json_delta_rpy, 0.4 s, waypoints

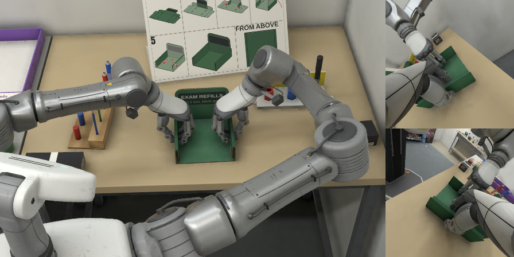R 498 -482 21, -3 -5 -100, 9 99 -6, 4, tips 18 44 133, 26 65 135, 7 64 136, -12 60 128. L 527 -333 23, 1 4 -100, 17 99 4, 4, tips 18 -45 131, 26 -65 135, 7 -66 134, -13 -66 131. Base. Camera -530 -152 1107, 70 -15 -70, -24 -97 -3

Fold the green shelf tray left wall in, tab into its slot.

{"right": {"position": {"x": 19.6, "y": 10.8, "z": -0.3}, "rotation": {"roll": 0.0, "pitch": 0.0, "yaw": -2.5}, "grip": 0.00, "thumb": {"thumb_x": 4.2, "thumb_y": 19.1, "thumb_z": -8.5}, "index": {"index_x": -2.0, "index_y": -9.0, "index_z": -3.0}, "middle": {"middle_x": -0.5, "middle_y": -6.0, "middle_z": -2.5}, "ring": {"ring_x": 0.7, "ring_y": -11.4, "ring_z": -5.4}}, "left": {"position": {"x": 12.4, "y": 9.9, "z": -1.1}, "rotation": {"roll": 0.4, "pitch": -0.2, "yaw": 1.4}, "grip": 0.00, "thumb": {"thumb_x": 4.5, "thumb_y": -24.1, "thumb_z": -12.4}, "index": {"index_x": -2.0, "index_y": 10.1, "index_z": -4.0}, "middle": {"middle_x": -1.0, "middle_y": 7.9, "middle_z": -3.6}, "ring": {"ring_x": 1.2, "ring_y": 10.3, "ring_z": -4.2}}, "base": {"forward": 0.1, "left": 0.0, "turn_left": 0.0}}
